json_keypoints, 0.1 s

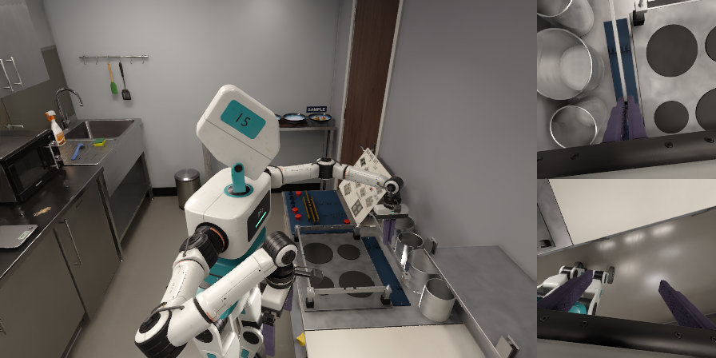R 330 -330 310, 0 0 -100, 0 -100 0, 128. L 588 349 144, 6 -12 -99, -92 -39 -1, 6. Base. Camera 506 -867 1046, -31 82 -47, 94 35 -1
{"right": {"points": [330.0, -330.1, 430.3, 330.0, -255.9, 310.4, 329.9, -403.9, 310.2]}, "left": {"points": [580.6, 362.9, 263.2, 576.0, 343.8, 144.1, 599.7, 353.8, 144.4]}, "base": [0.0, 0.0, 0.000]}

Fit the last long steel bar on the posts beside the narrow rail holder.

{"right": {"points": [329.3, -330.2, 430.5, 329.5, -256.0, 310.6, 329.4, -404.0, 310.4]}, "left": {"points": [542.3, 348.7, 264.1, 539.7, 329.4, 145.2, 558.1, 337.2, 145.2]}}
